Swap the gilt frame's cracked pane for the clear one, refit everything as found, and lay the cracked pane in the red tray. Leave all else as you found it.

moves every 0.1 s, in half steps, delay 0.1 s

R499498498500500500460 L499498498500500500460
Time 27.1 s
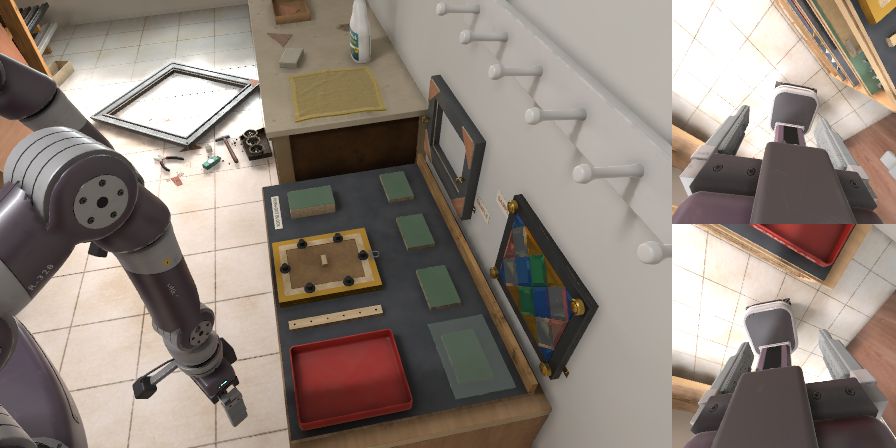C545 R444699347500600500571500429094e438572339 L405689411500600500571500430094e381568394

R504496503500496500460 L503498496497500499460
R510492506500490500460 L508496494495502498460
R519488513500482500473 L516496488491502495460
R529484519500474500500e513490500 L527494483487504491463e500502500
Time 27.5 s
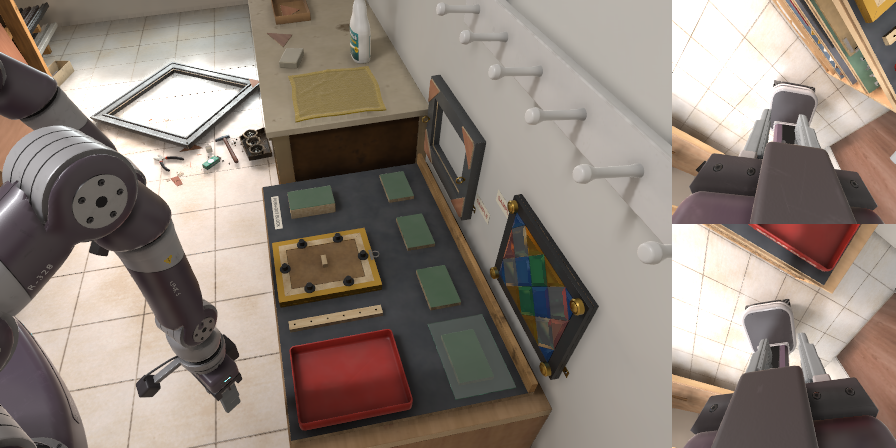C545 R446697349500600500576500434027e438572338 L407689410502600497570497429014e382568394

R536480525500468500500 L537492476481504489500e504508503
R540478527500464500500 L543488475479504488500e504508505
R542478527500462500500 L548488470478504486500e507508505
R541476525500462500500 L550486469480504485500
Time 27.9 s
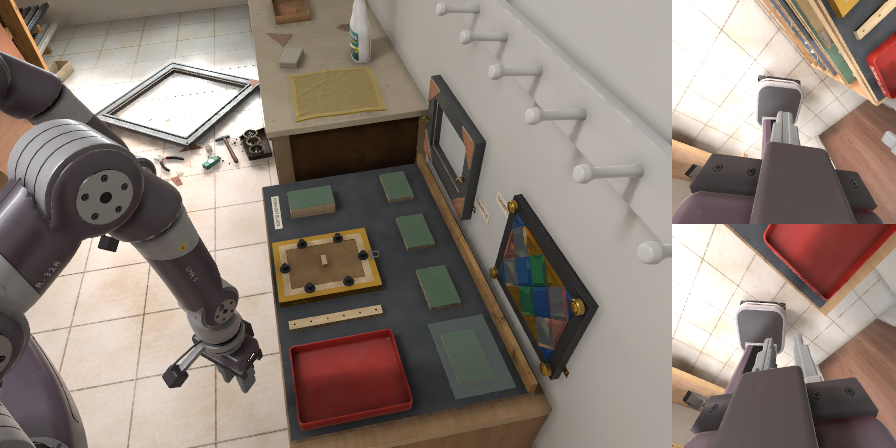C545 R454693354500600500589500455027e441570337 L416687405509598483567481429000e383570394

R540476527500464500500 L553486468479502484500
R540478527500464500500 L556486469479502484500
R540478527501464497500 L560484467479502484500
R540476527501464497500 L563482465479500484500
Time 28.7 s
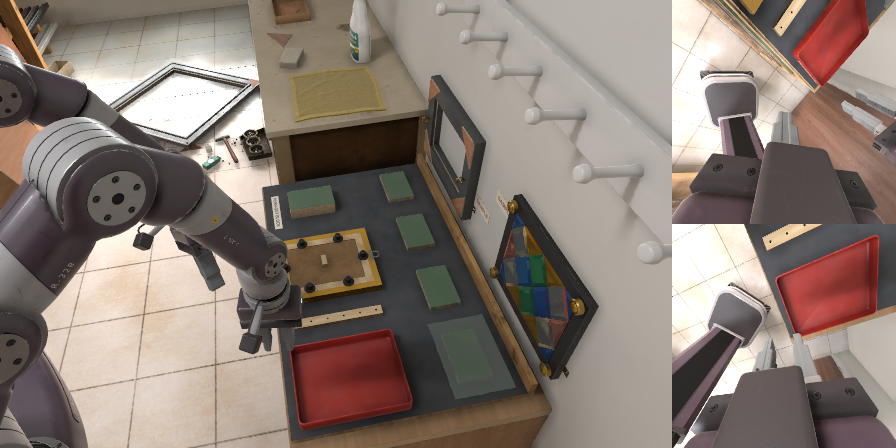C545 R471684366500600500600500507027e445569337 L442681391529585457559448438000e389576394

R540476527500464500500 L577480461485492483500
R540478527500464500500 L579480462490488483500
R540476527501464497500 L578480463492486484500
R539478526501464497500 L578480463493486486500
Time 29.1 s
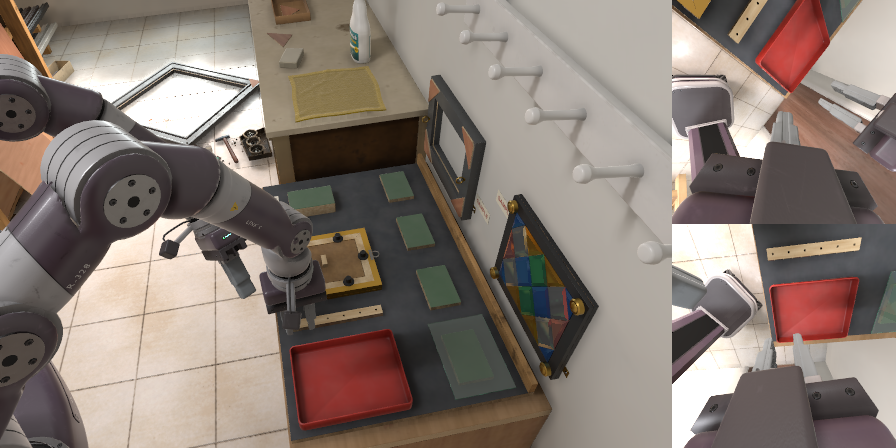C545 R480680373500600500594500533027e447571338 L459678383541578453557438447000e394579390

R539478526500464500500 L572480465496486487500
R536478525500466500500 L565484469499484489500
R530482521500472500500 L551486478500486491500
R520488515500480500500 L532490484501490493500
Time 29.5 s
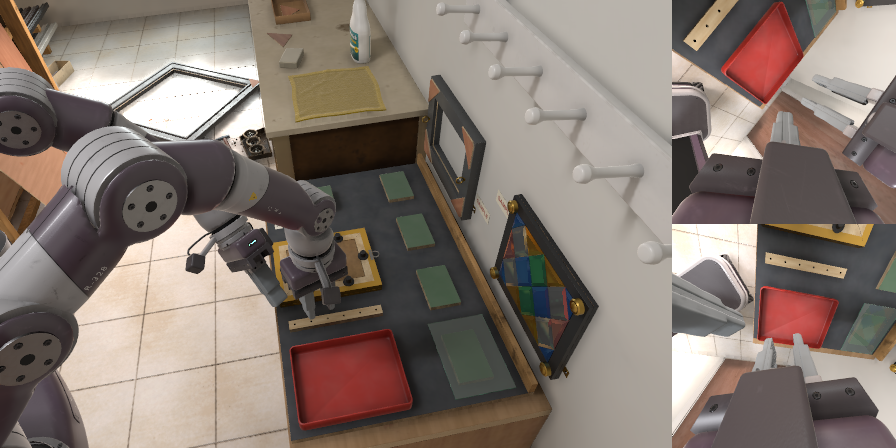C545 R488676378500600500584500554027e450574339 L473675377551574456557433453000e398581385

R509492509 L516492492500494496500
R502494504501496497500 L505496496
R498496501
L497498499
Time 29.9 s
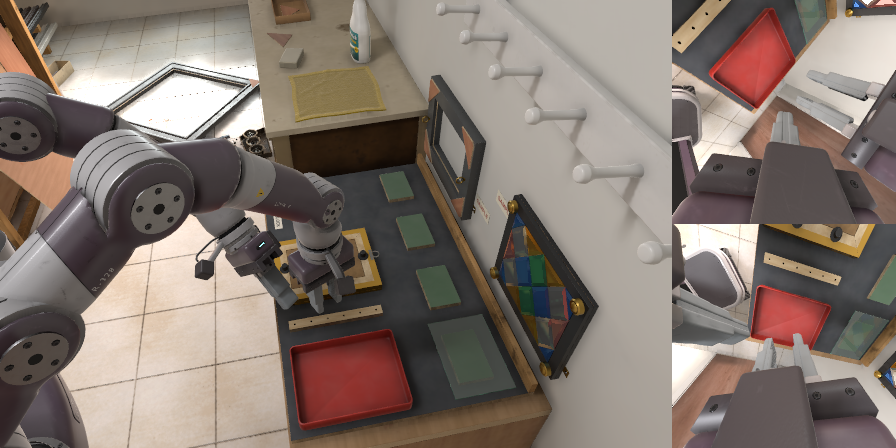C545 R489675379500600500581500559027e450575340 L475674376554573458557432455000e398581384

hold
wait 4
R495496498 L496496500
hold
hold
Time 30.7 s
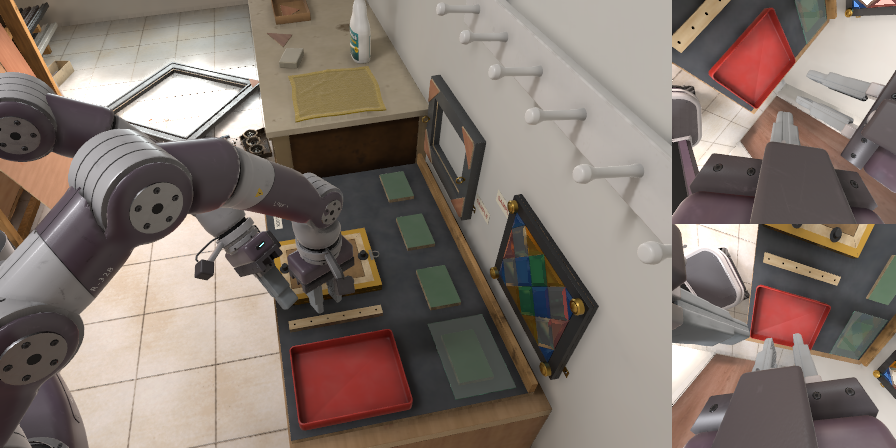C545 R489674379501600500581499559027e450574340 L475674376554573458557432455000e398581384

hold
hold
B501502499
B505507496
B509514492
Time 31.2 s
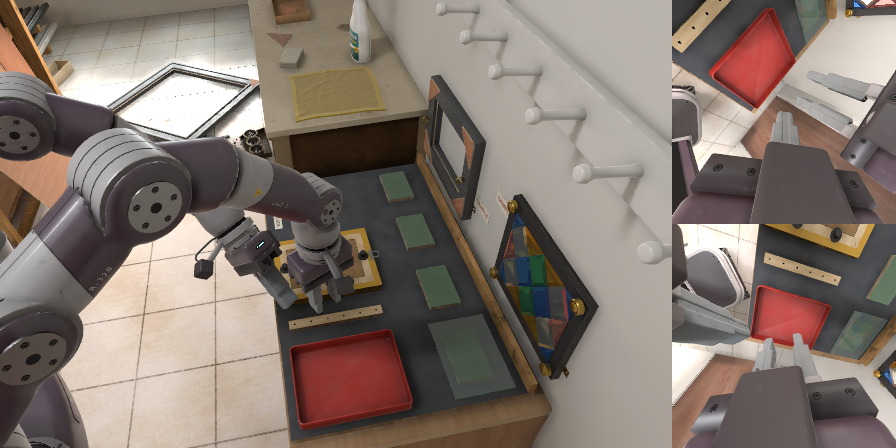C545 R489674379500600500581499558027e450574340 L475674376554573458557432455000e398581385

L495500504500500500500 B514521487
L495500504 B519528483
B524534479
B528540476
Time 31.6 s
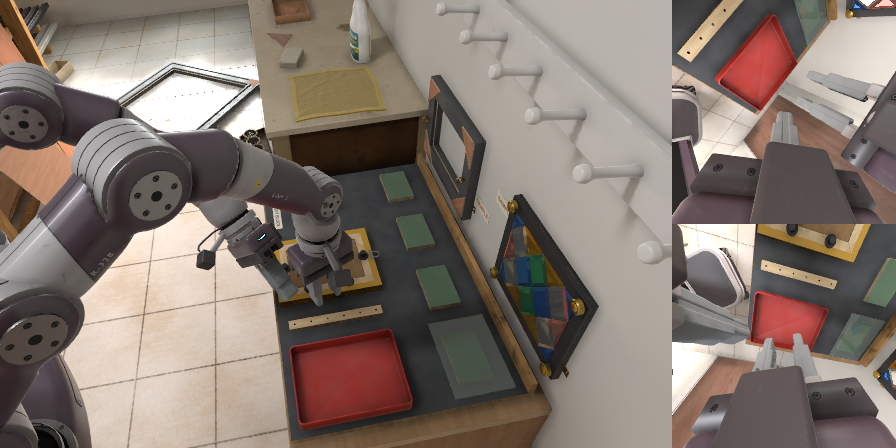C545 R489674385500600500583500555027e449574350 L475674383552573456555432452000e399581396

B532544473
B536549470
B538553468
B540556466
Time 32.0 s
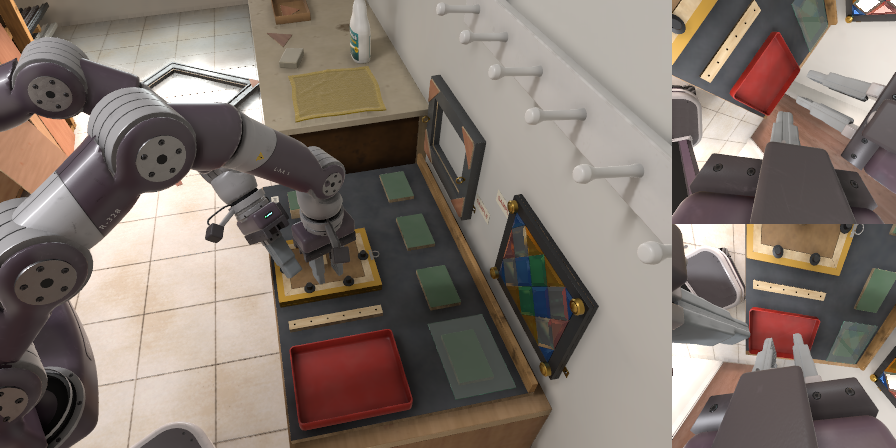C545 R491674397500600500588499548027e447574366 L476674396548573452551432448000e402581417

B542558464
B543559463
B543560463
B543560463
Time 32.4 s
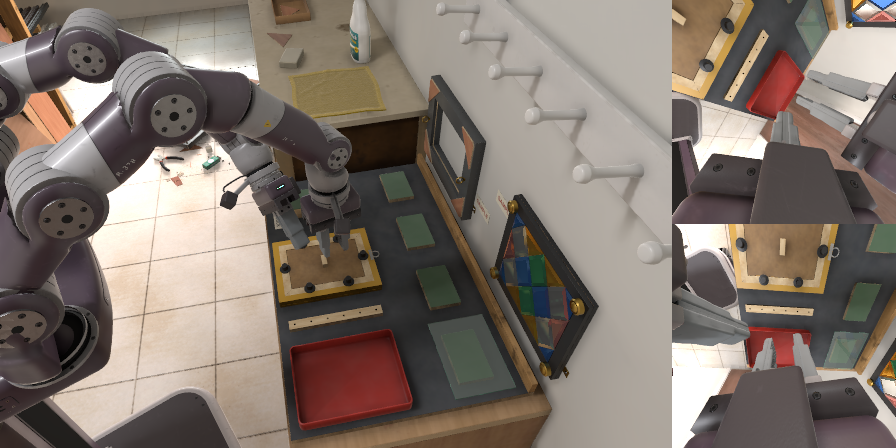C545 R494674413501600500592499539027e448574386 L480674414543573447546432443000e408581442

B543559464
B541557465
B539554467
B536550469
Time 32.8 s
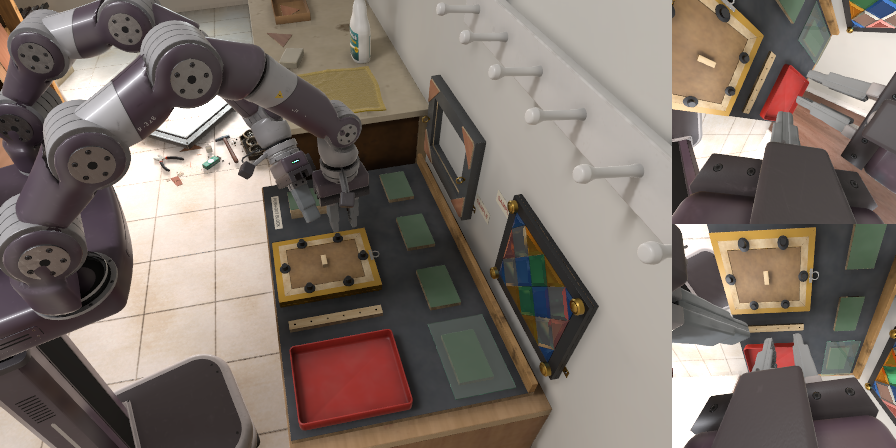C545 R499675429501600500596500529027e450574406 L485674431537573443540432438000e416581465

B533546471
B529542474
B525536478
B521530482
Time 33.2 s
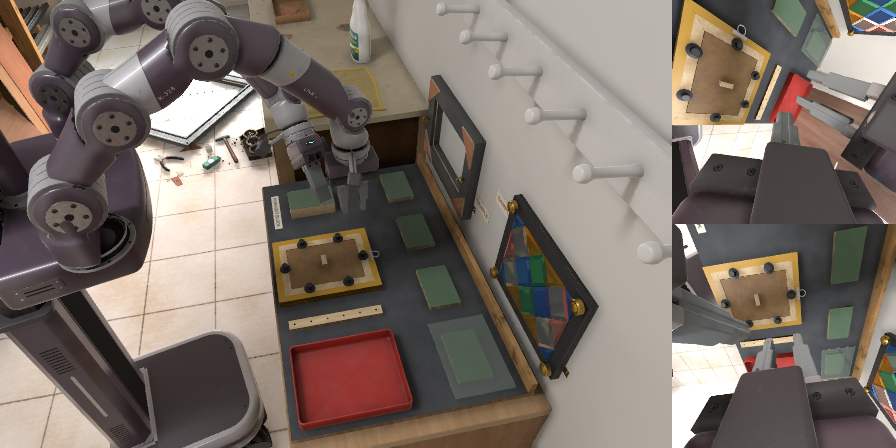C545 R504675440501600500598500521027e453574421 L490674443532573440534432435000e423581482

B517524486
L498498496 B512517490
B507510494
hold
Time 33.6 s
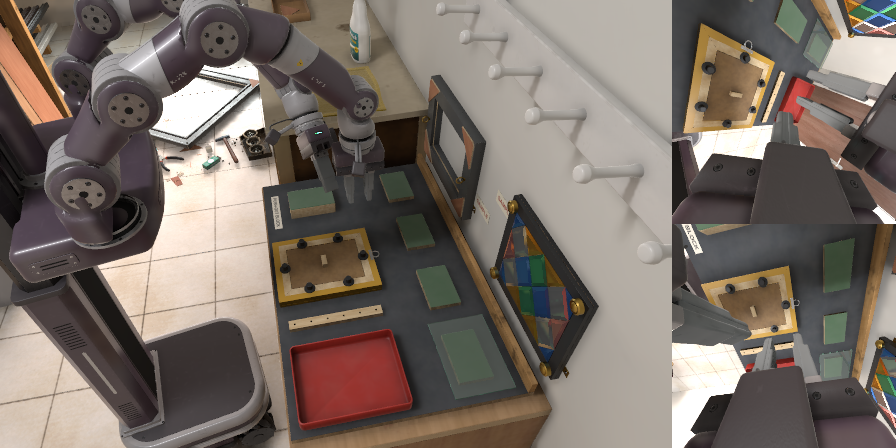C545 R507675446500600500598500517027e454574427 L493674449530573439532432434000e427581490

hold
hold
hold
hold
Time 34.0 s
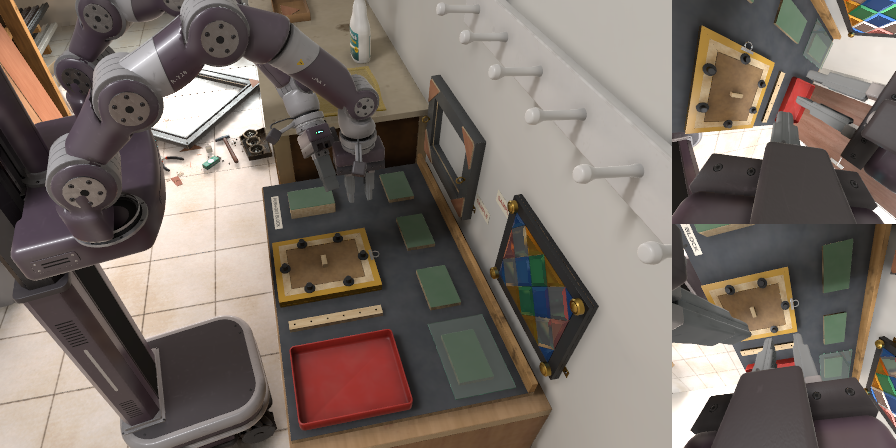C545 R506674445501600500598499517027e455574427 L492674449530573439532432434000e427581490

hold
hold
hold
hold
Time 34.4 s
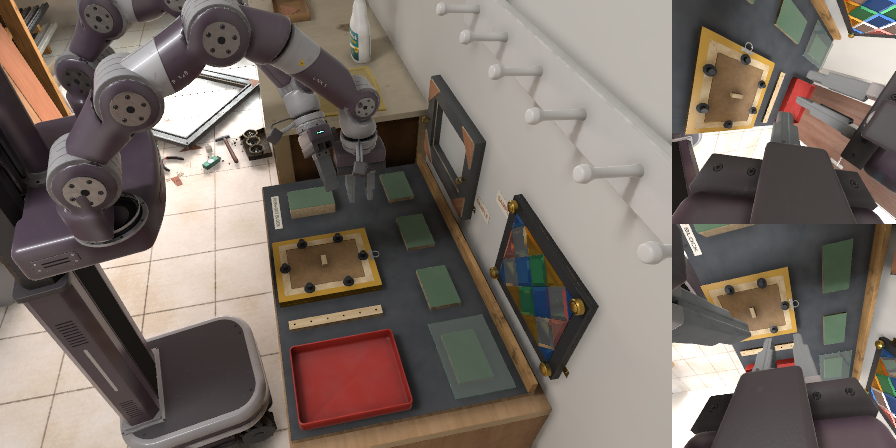C545 R507675445500600500598500517027e455574427 L493674449530573439532432434000e427581490

R498504501 L498504501
R498514501e503518501 L498514501e503518501
R498528501e500532500 L498528501e500532500
R497540499e500544500 L498540501e500544500
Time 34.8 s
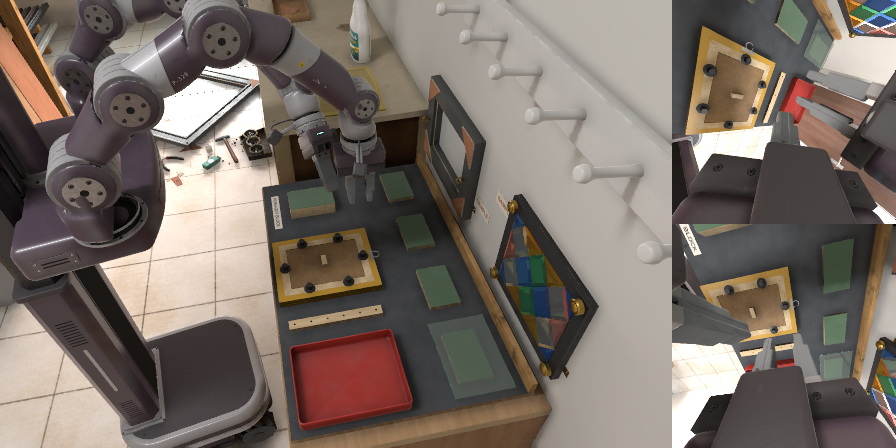C545 R507677445500600500598500517027e455577427 L493676449530573439532432434000e427584490

R497548499e503550501 L498548501e503550501
R498552501e505552502 L496552500e504552500
R498546501e504548503 L497546499e503548501
R496540502e501544502 L498542501e503544501
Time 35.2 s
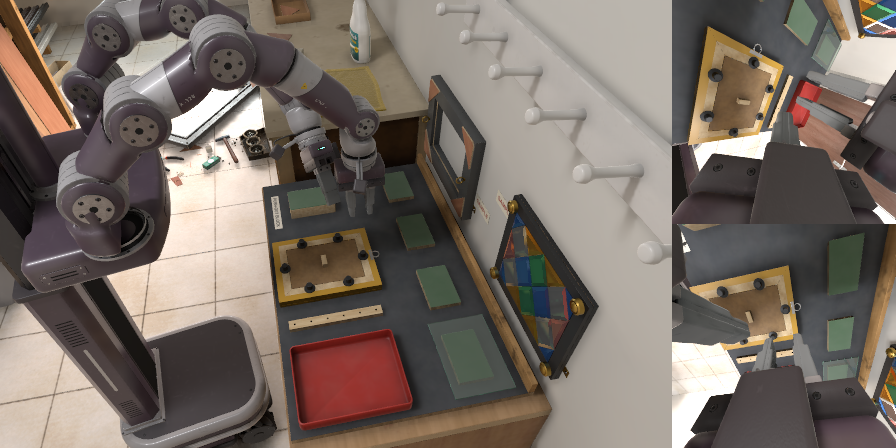C545 R507687445500600500598500517027e455587427 L492687449530573439532432434000e428594490

R496540500e500544500 L498540501e503544501
R498540501e503546501 L496540502e501544502
R498540501e503546501 L496542502e500546500
R498540501e500546500 L498540501e500544500
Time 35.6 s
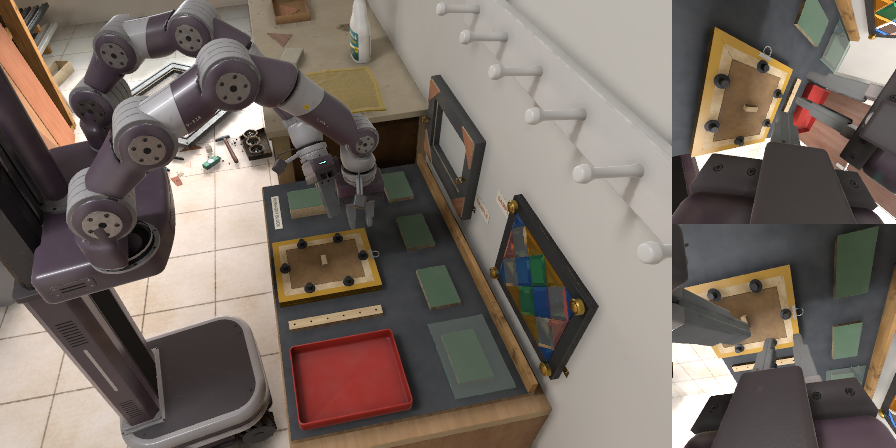C545 R507696445500600500598500517027e455596427 L493696449530573439532432434000e428603490

R498542501e500548500 L498542501e500546500
R498542501e503548501 L497544499e502548499
R497542499e503546501 L497542499e503546501
R497540499e503544501 L498540501e502544499
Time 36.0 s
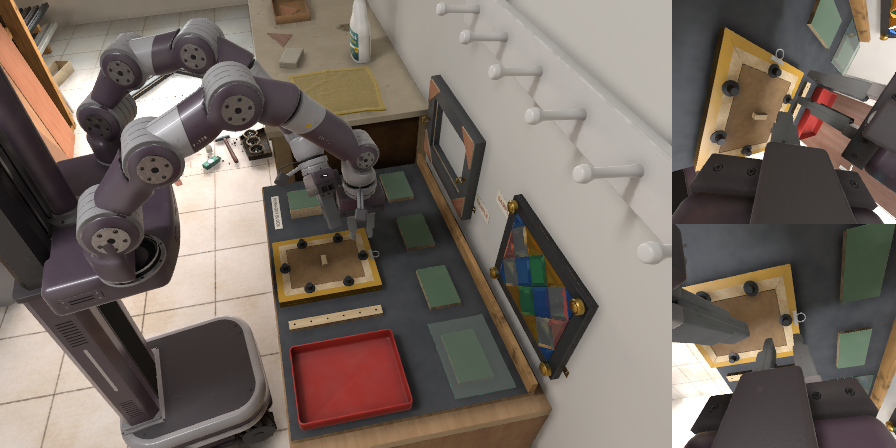C545 R507706445500600500598500517027e455606427 L493705449530573439532432434000e428613490

R498534501e500542500 L498534501e500540500
R498526501e497536499 L498526501e496534502
R498512501e497522499 L498512501
hold
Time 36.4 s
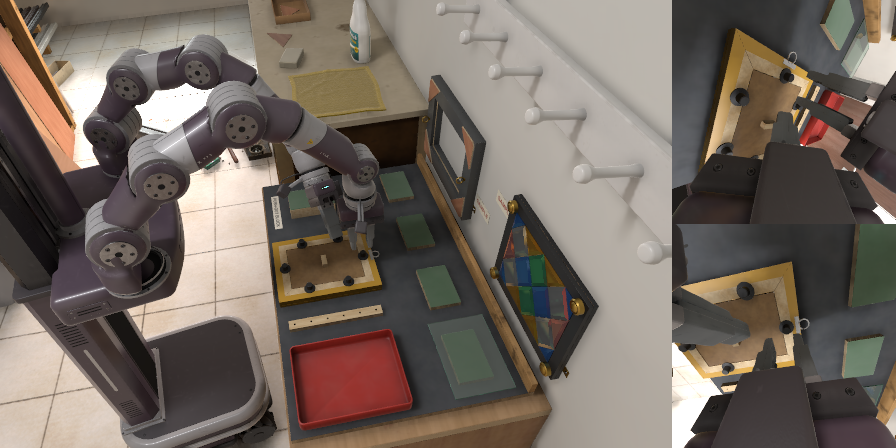C545 R507712445501600500598500517027e455612427 L493712449530573439532432434000e427619490

hold
hold
hold
R500510504 L499516494
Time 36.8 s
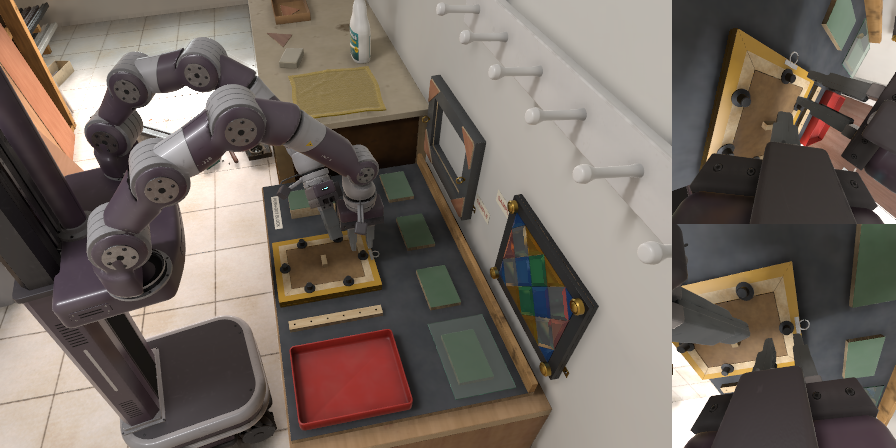C545 R507712445500600500598500517027e455612427 L493712449530573439532432434000e427619490

R501520506 L501532488
R503524507 L505546487
R504522505 L504548489
L501540493
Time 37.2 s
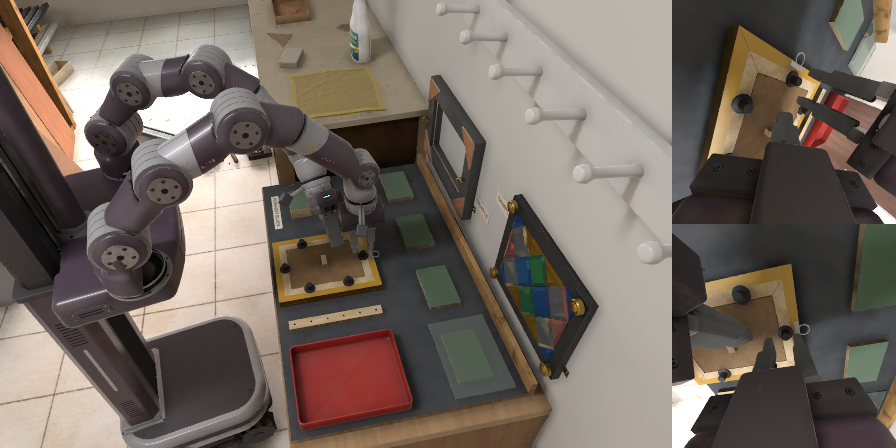C545 R508716447500600500598500517027e457616428 L494719447530573439532432434000e430626488

R498502501500500500500 L498530496
L497522499
L496528502
L496528502
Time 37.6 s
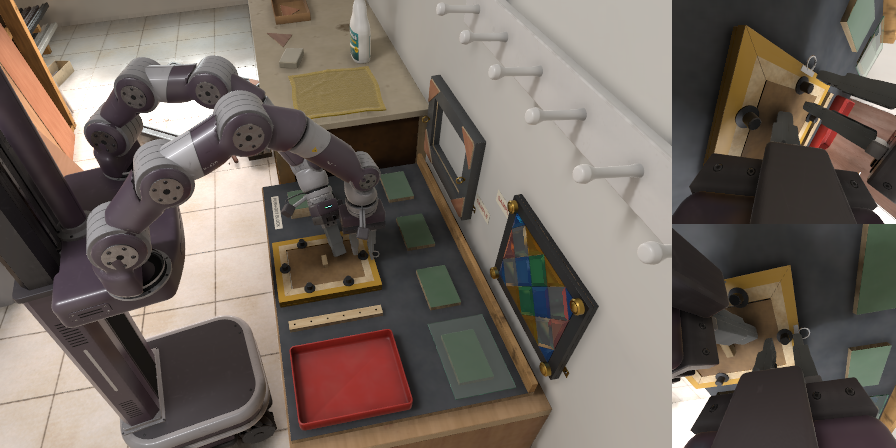C545 R507717447500600500598500517027e457616428 L494723446531572438531431435000e431629488

hold
hold
hold
hold
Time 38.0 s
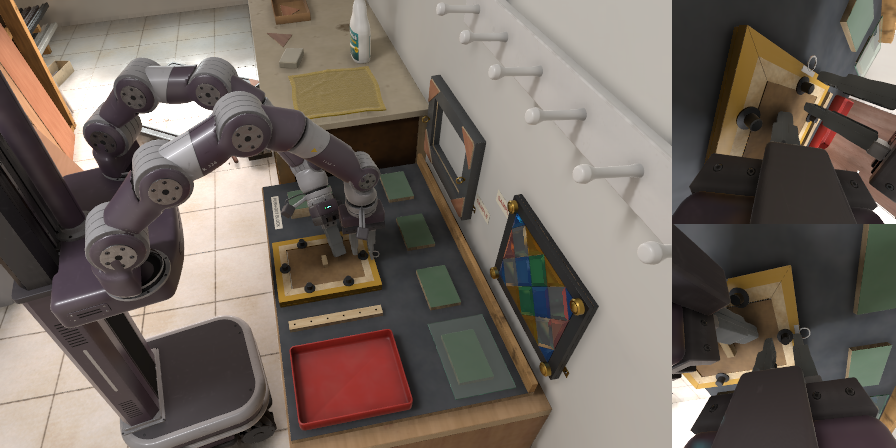C545 R507717447500600500598500517027e457617428 L494723446531572437531430435000e431630488

hold
hold
R504502500
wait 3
R503510501
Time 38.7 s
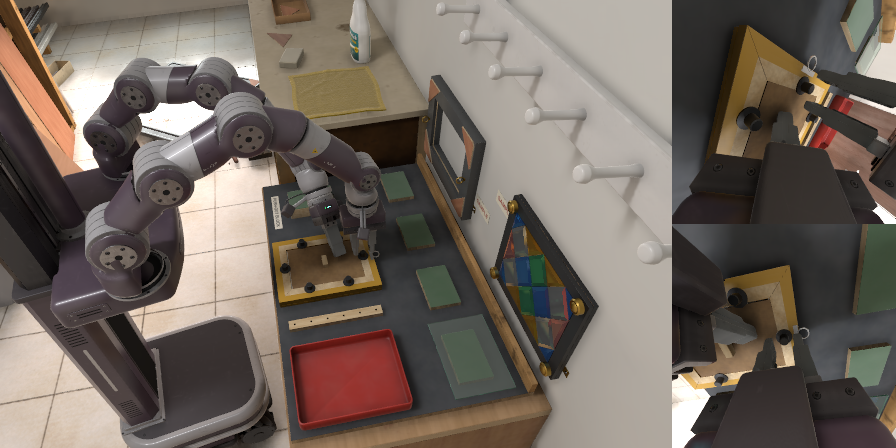C545 R508718447500600500598500517027e458617428 L494723446531572437531430435000e431630488

R504520500
R504524500
R504520500
R503512501
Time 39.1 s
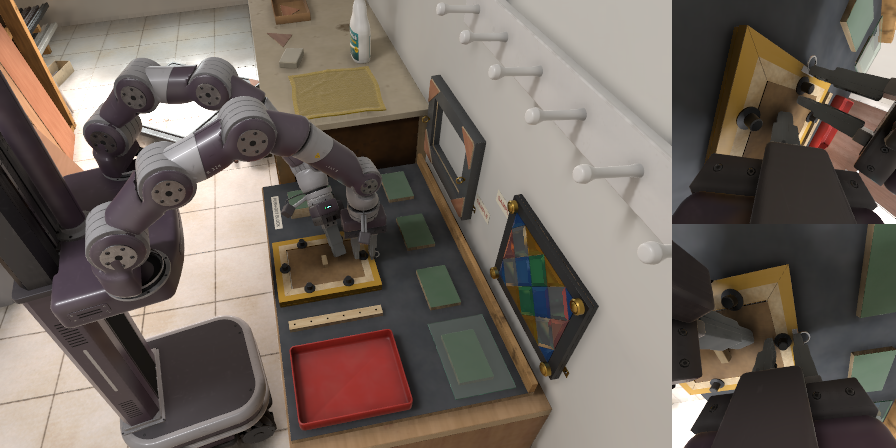C545 R508722447500600500598500517027e459620429 L494723446531572437531430435000e431630488

hold
hold
R500500500500500500473
hold
hold
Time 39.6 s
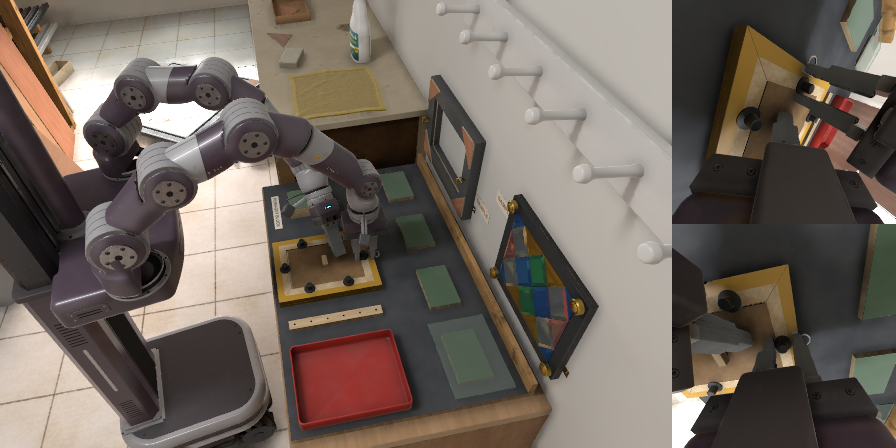C545 R508722447500600500598500517014e459620429 L494723446531572437531430435000e432630488

hold
R504496500
R507482501
R506464499
R506456490
